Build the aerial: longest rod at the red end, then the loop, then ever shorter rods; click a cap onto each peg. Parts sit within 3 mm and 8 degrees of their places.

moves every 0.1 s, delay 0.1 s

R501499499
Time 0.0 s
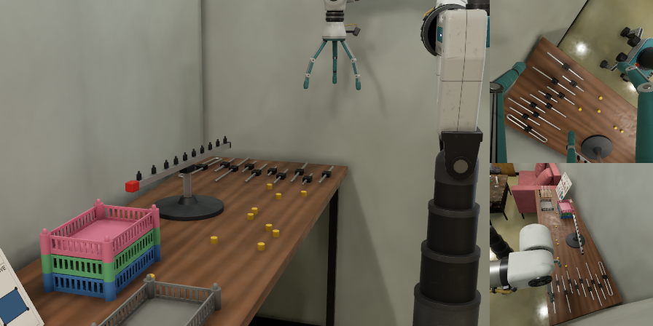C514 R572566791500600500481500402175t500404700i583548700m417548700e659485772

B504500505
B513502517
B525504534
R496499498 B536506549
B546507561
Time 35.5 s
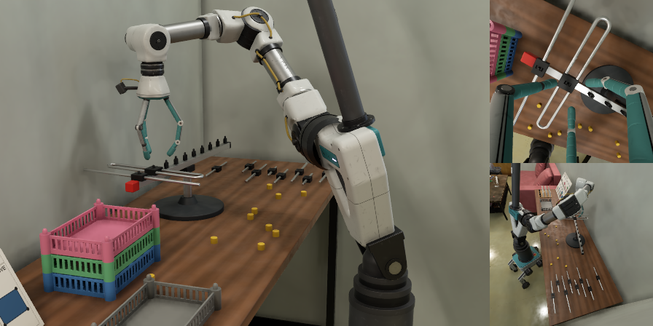C514 R441593670500600500543500591059t500464700i531518699m469518699e507517731

R501495499
hold
hold
hold
hold
B500501492
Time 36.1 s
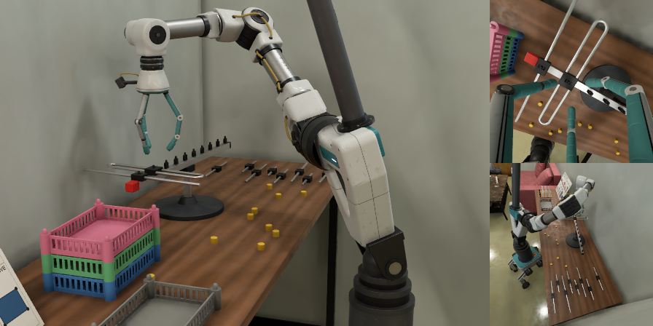C514 R441592670500600500543500591059t500464700i531518699m469518699e507518731

B501503476
B503505458
B504507444
B504508435
B504509432
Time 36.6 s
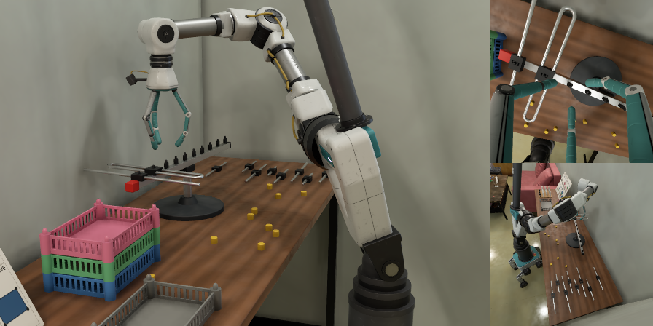C514 R447592689500600500556500583059t500464700i531518699m469518699e523518739

B504508435
B504507443
B503505457
B502503474
hold
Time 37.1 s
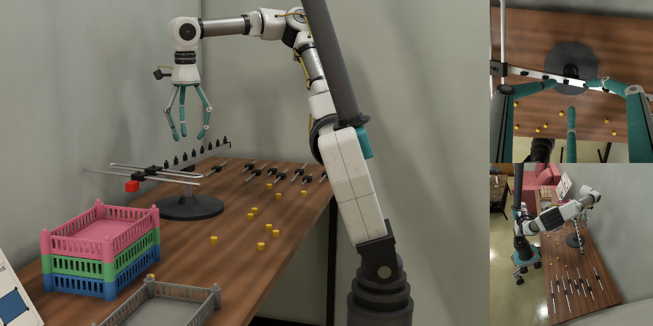C514 R459592709500600499570501571059t500464700i531518699m469518699e542518745

hold
hold
hold
hold
R507495506t500505499i496498500m504498500
R514491514500502500500
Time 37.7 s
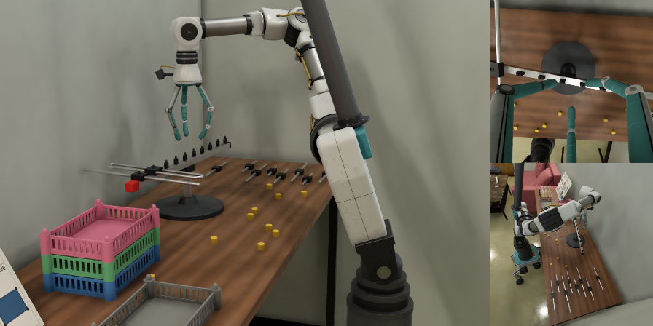C514 R459591710500600500570500571057t500466700i530517699m470518699e542518745

R526492526500508500500t500504500m503498500
R534497536500515500500t500505499i494497499m505496499
R540504542501521500500t500500501i499500500m501499500
R542508544501524500500
R543511545501526500500t500498501
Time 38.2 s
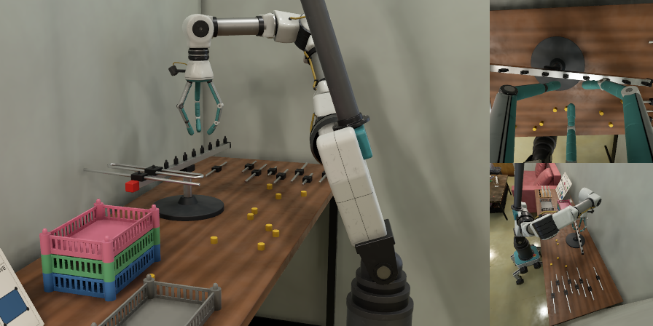C514 R470591722499600500580501559046t500470699i525515699m475515699e557524753

R543513545500526499500
R543515545500526499500
R542515544500525499500
R541516543501525499500
R541516543501525499500e543529508
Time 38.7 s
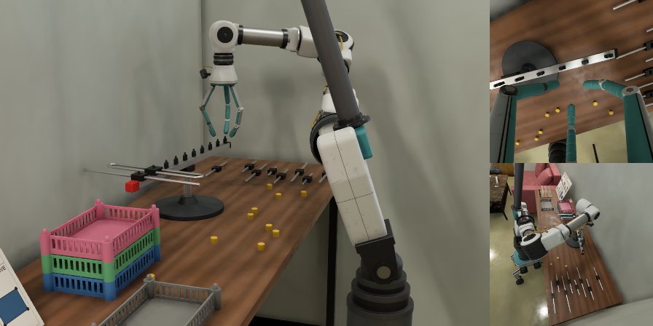C514 R487596740499600499596501528049t500469700i526516699m474515699e575540763

R541517543501525499500e546519500
R542517544501525499500e548511493
R542518544501526499500e546508490
R542519544501525499500
R542520545501523500500
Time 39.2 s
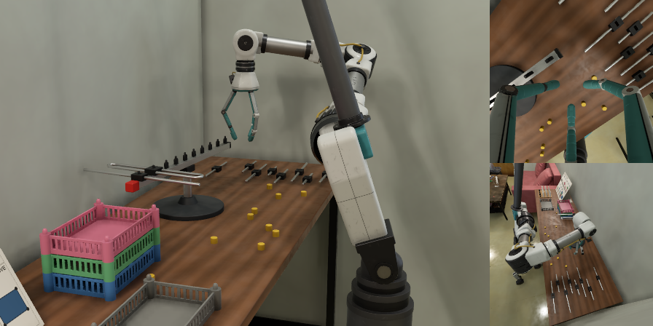C514 R503604757500600500600500494049t500469700i526516699m474515699e593545760

R544520546501520500500
R545522548500514500500
R546523549
R547525550
R548526551
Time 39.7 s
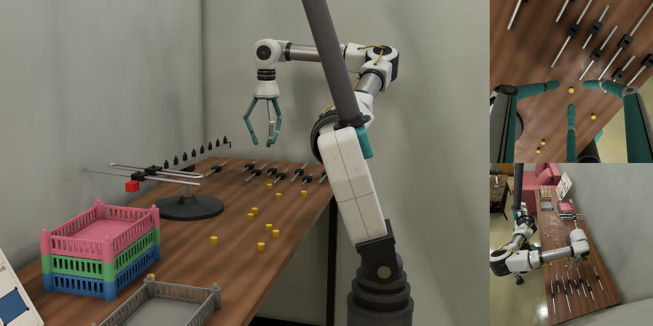C514 R520613776500600499596500472049t500469700i526516699m474515699e608547753

R547527550
R547528550
R545530549
R543531546e511515499
R535529536e507515502
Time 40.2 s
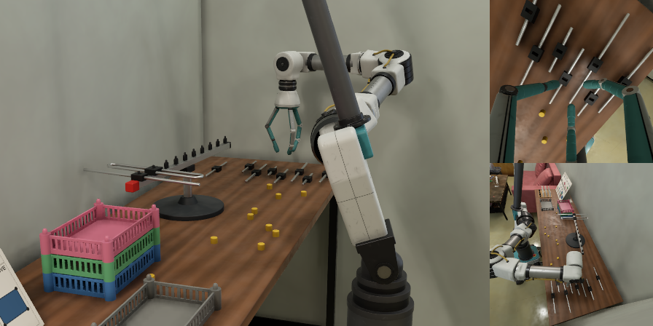C514 R538624796500600499596500472049t500469700i526516699m474515699e616550750

R526525526
R515516514
hold
hold
R501500500
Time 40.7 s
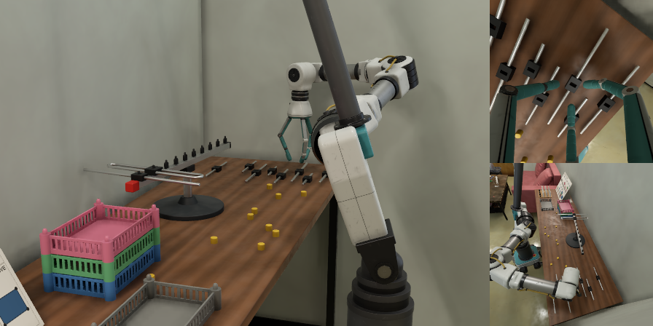C514 R546632805500600499596500472049t500469700i526516699m474515699e618553750

R501499499
hold
R501500499
R501506499
R501514499
R500522499
R500525499t500504499i498498500m502499500
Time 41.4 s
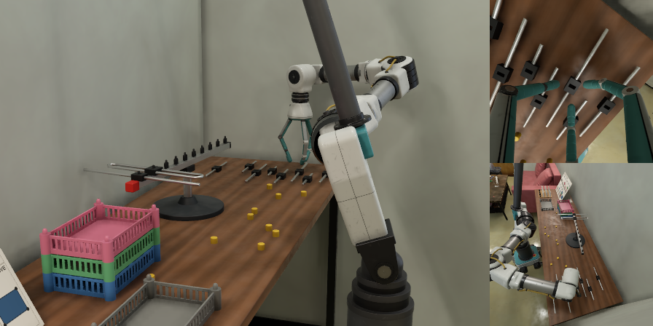C514 R546635805500600500596500472049t500469700i526516699m474515699e618554750

R500523499
R501517499t500510497i489493497m511494497
R501509499t500501500i498499500m502499500
Rt500505499i492496498m507496498
Rt500510498i484492496m515492496
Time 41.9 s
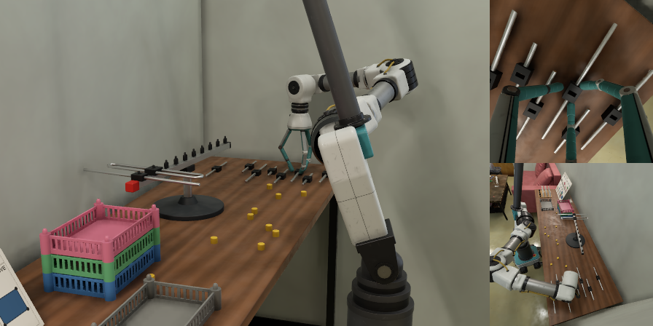C514 R546643805500600500596500472037t500476698i522512699m478512698e617555751

Rt500510497i485493495m514493496
Rt500511496i479490492m521490493
Rt500513496i475489491m525489491
Rt500512496
Rm525489491
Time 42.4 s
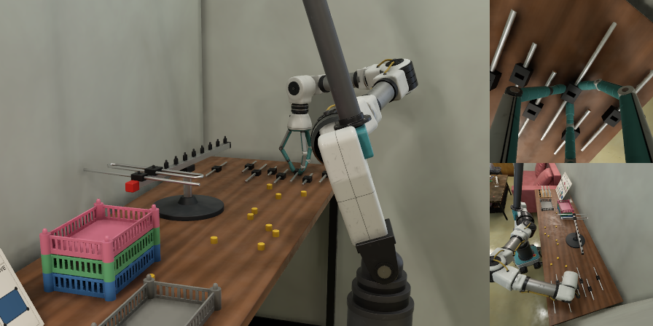C514 R546643805500600500596500472029t500483696i520509698m479509698e617555751

hold
hold
R498488496
R495476491e498498500
R486461481e497493499
R478453470e495491499
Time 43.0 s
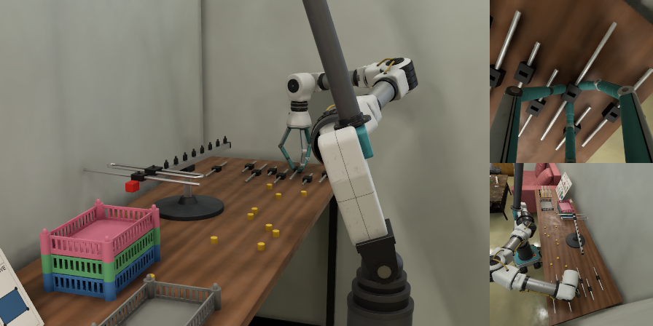C514 R544636802500600500596500472028t500483696i520509698m479509698e617554750

R470451461e492488501
R466454455t500511497i475490491m526490491e488488503
R463457451e485489506
R461460449500500500500
R460463448
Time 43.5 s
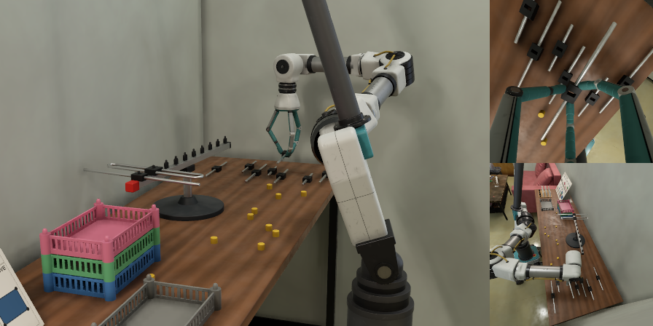C514 R531620787500600500596500472028t500484696i520509698m479509698e614549750

R459465447
R459467446
R459468445
R459470446499497500500
R459472446499493500500
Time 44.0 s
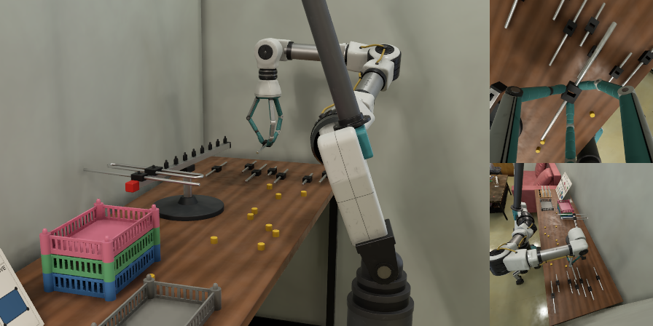C514 R515608767500600501596500473028t500484696i520509698m479509698e603544755

R460474448499487500500t500510497i474491491m526490491
R462476450499481501500
R463478451499477501500
R464479452500475501500
R463480451500475501500
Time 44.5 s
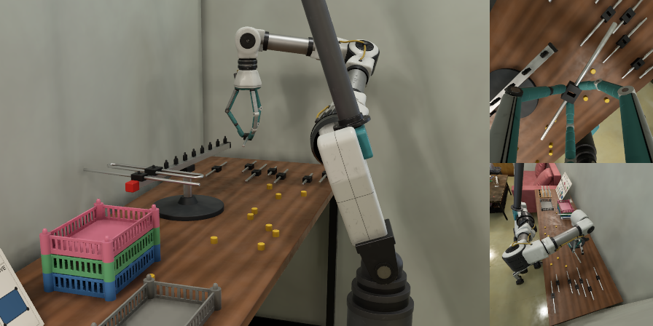C514 R499599747500600501600500496028t500484696i520509698m479509698e586541760

R463480451500475501500
R463481450499475501500m527491491
R463482451499475500500
R462484450499474500500
R462485450499474500500
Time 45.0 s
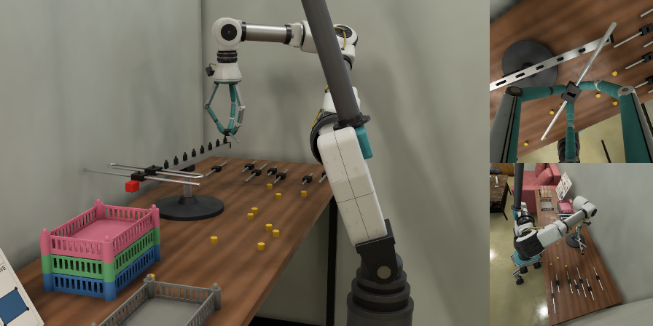C514 R484592729501600501595499530028t500484696i520509698m479510698e568527756

R462486450499474501500
R462488450499475501500
R462489450499475501500
R462491449499475501500i473492491
R462493449500474501500e448493481
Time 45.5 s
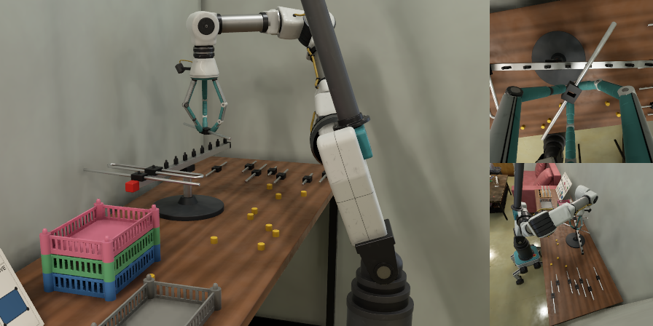C514 R468587710501600501579499561028t500484696i520509698m479510698e550517746

R462496449500474501500e443503486
R462500450500474500500m528491490e440510489
R462505451499475500500e439515489
R464514453499477500500e440520490
R468522456499479501500t500509497e445523491
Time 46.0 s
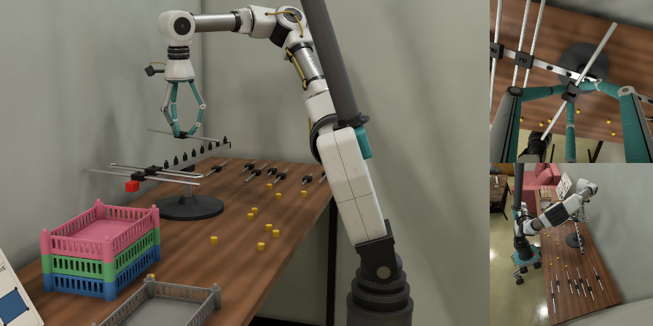C514 R453588691501600501554499584028t500484696i520510698m479510698e527518739

R476528468499486501500e459521495
R485528479499492501500e473516497
R494520489e486511500
Rm528491490
hold
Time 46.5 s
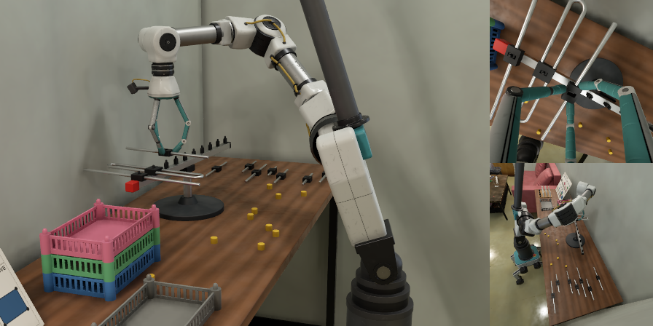C514 R446598682500600500543500590028t500484696i520510698m479510698e516524738

R501500499
hold
Ri472492490
hold
hold
R501500499
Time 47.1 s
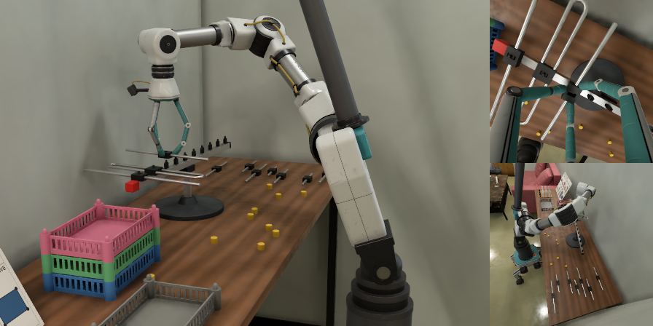C514 R446598682500600500543500590028t500484696i520510698m479510698e516524738

R502502499m529492490
R502504498
R502505498t500508498
R501505498
R501506499
R501506499
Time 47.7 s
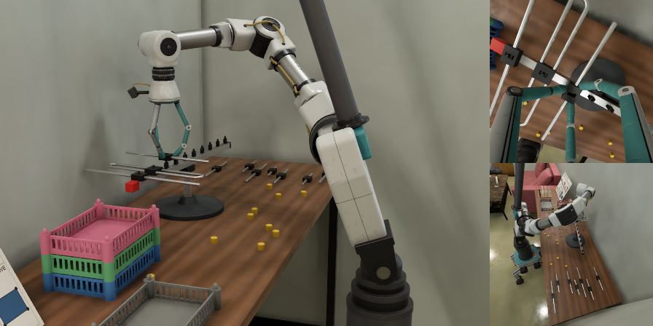C514 R446600682500600500543500590028t500484696i520510698m479510698e516524738

R501507499
R501506499
R501507499
R501506499
R501507498
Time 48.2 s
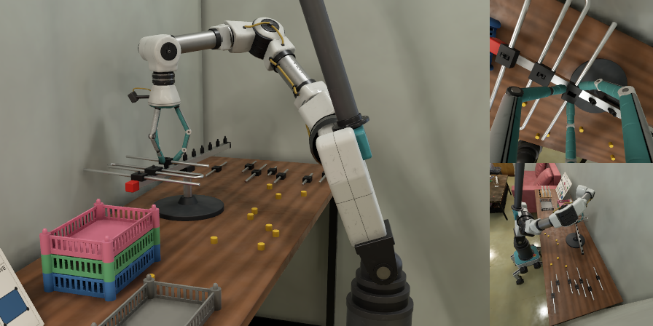C514 R446603682500600500543500590028t500484696i520510698m479510698e515525739

R500507498
R500506499
R501503499
Ri471493490
hold
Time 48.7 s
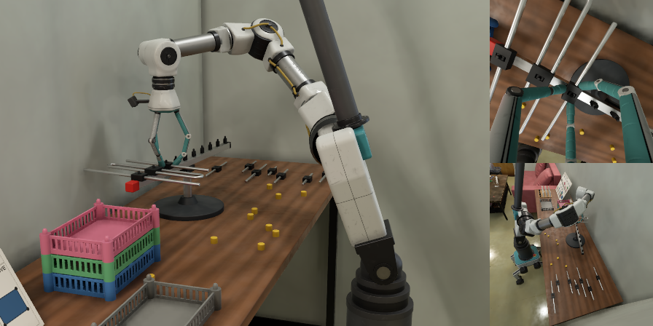C514 R446606682500600500543500590028t500484696i520510698m479510698e515526739

Ri472493490
R501500499
hold
Rt500504499i484496496m517495495
Rt500501500i498500500m502499500
Rt500499500i501500500m499500500
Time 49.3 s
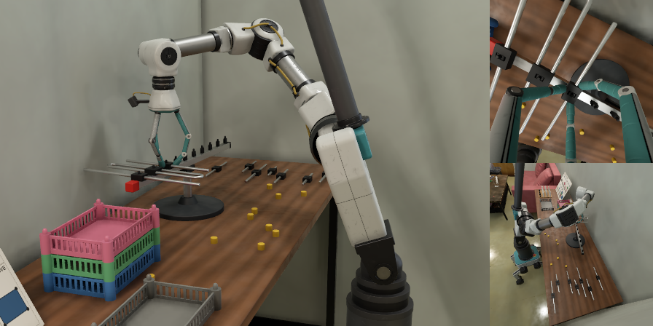C514 R446606682500600500543500590031t500483697i521510698m478510698e515526739

Rt500499500i501501500m499501500
Rt500498500i501501500m499501500
Rt500497500i501501500m498502500
Rt500492501i504504500m495504500
Rt500491502i504504501m496504501
Rt500492502m498502501
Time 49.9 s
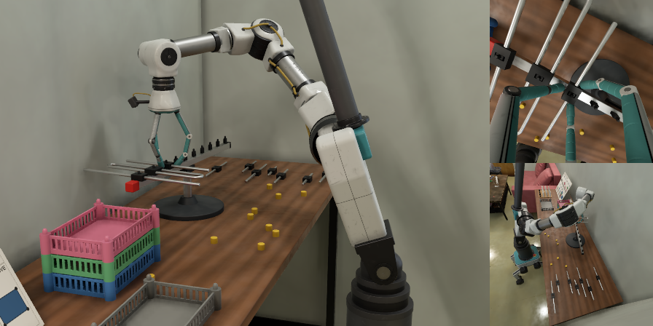C514 R446606682500600500543500590042t500476698i525513698m474514698e515526739

hold
R501498499
R501495499t500499500
R501491499t500499500
R501485499
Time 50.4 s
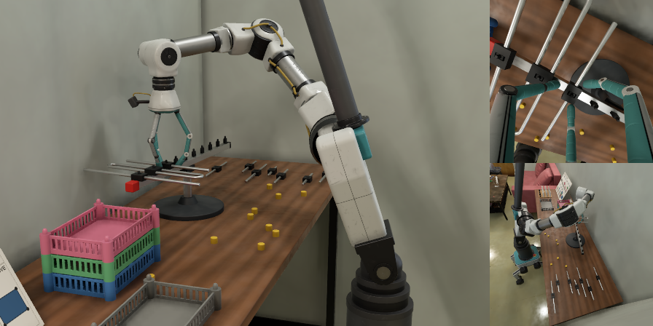C514 R446605682500600500543500590049t500470699i527515699m473515699e515525739

R503478503t500499500i501501500m500501500
R507468511
R514462524
R522461539e530504524
R528466552e537511532
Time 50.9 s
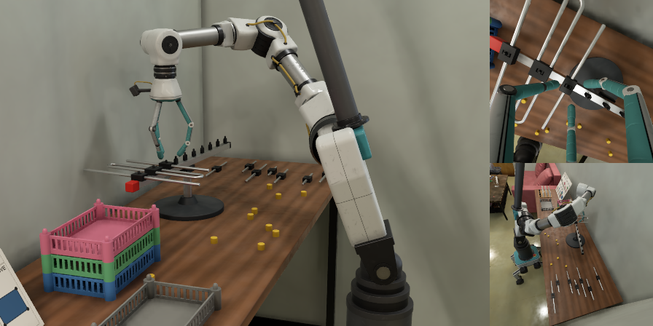C514 R448595686500600500543500590050t500469699i528516699m473516699e522524742

R531473560e540517536
R533479564e542521536
R534484565e542524534
R535488565e541529533
R536491565
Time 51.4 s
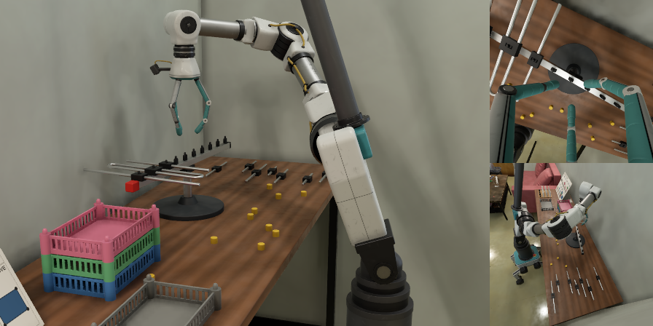C514 R460586710499600499543501590051t500469699i528516699m473516699e539531756

R535494565501501499500
R535497565501503499500e543524521
R533499562501508499500e544516514
R531501557501514500500e543510509
R529503553501520500500e539508506
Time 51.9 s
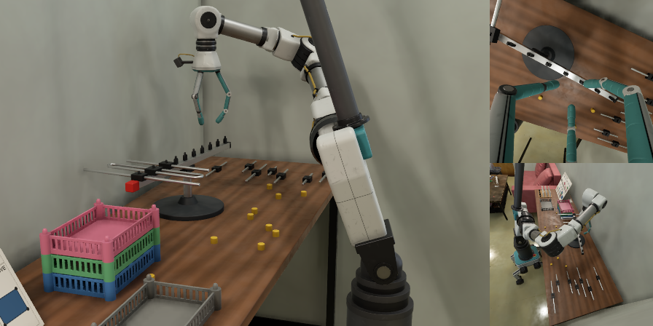C514 R474585736500600499547501588051t500469699i528516699m473516699e556541764

R527505550501524500500e536508505
R527506550501526499500e533507503
R527508549501526499500e532506501
R526510549501526499500e531503499
R526512548501526500500e531499496
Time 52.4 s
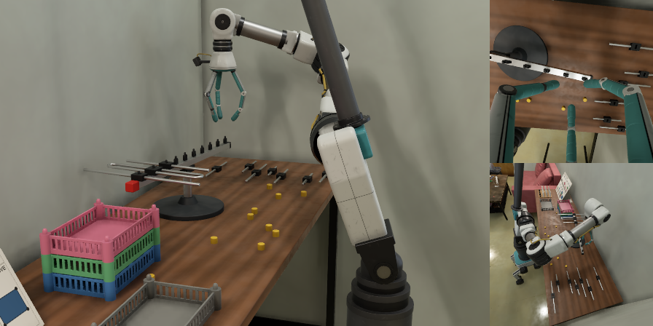C514 R486588759500600500575500566051t500469699i528516699m473516699e571543765

R526513548501526500500e529494493
R526515548501526500500e528491490
R526518547501526500500e524496493
R526521546501526500500e520503497
R525524545501526500500
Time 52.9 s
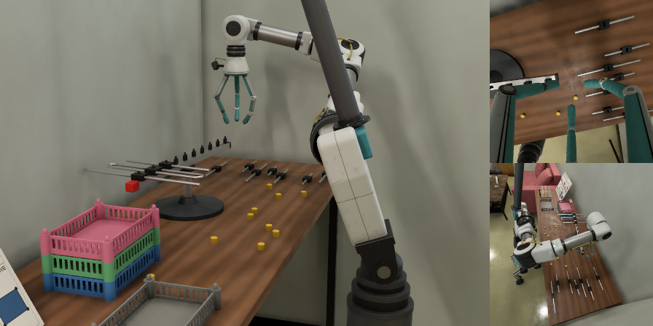C514 R494594776500600500592500539051t500469699i528516699m473516699e582541762

R524528543501526500500
R522532541500526500500
R521536538500526500500
R519539534500526500500
R517543530501526499500
